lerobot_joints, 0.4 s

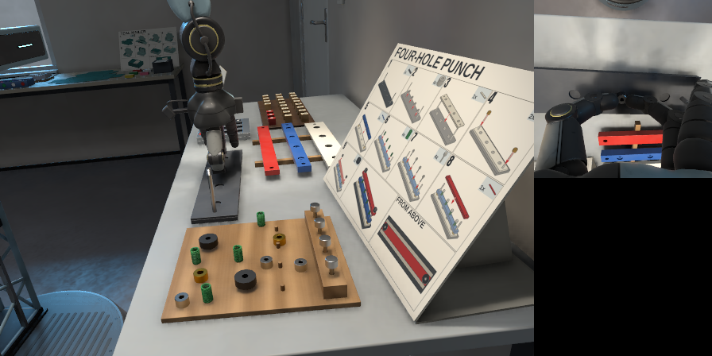R joints 5 50 8 119 -15 12 -79, 606 41 25, 0 6 -100, -9 99 5, 10, tips 0 -19 158, 30 118 163, 0 14 160, -30 118 163. Torso joints 591. Base. Camera 768 -801 360, -7 91 -40, 100 4 -8
{"j1.pos": 4.6, "j2.pos": 49.7, "j3.pos": 8.4, "j4.pos": 118.5, "j5.pos": -15.5, "j6.pos": 12.4, "j7.pos": -78.9, "grip.pos": 7, "thumb_x.pos": 0.0, "thumb_y.pos": -19.2, "thumb_z.pos": 158.0, "index_x.pos": 30.3, "index_y.pos": 117.7, "index_z.pos": 163.1, "middle_x.pos": 0.0, "middle_y.pos": 14.1, "middle_z.pos": 160.0, "ring_x.pos": -30.3, "ring_y.pos": 117.8, "ring_z.pos": 163.1, "t1.pos": 590.5, "forward.pos": 0.0, "left.pos": 0.0, "turn_left.pos": 0.0}

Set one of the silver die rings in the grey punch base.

{"j1.pos": 5.0, "j2.pos": 48.6, "j3.pos": 8.8, "j4.pos": 119.1, "j5.pos": -15.4, "j6.pos": 13.0, "j7.pos": -78.9, "grip.pos": 0, "thumb_x.pos": 0.0, "thumb_y.pos": -16.5, "thumb_z.pos": 156.8, "index_x.pos": 30.3, "index_y.pos": 117.5, "index_z.pos": 163.5, "middle_x.pos": 0.0, "middle_y.pos": 11.0, "middle_z.pos": 158.5, "ring_x.pos": -30.3, "ring_y.pos": 117.6, "ring_z.pos": 163.4, "t1.pos": 590.6, "forward.pos": 0.0, "left.pos": 0.0, "turn_left.pos": 0.0}
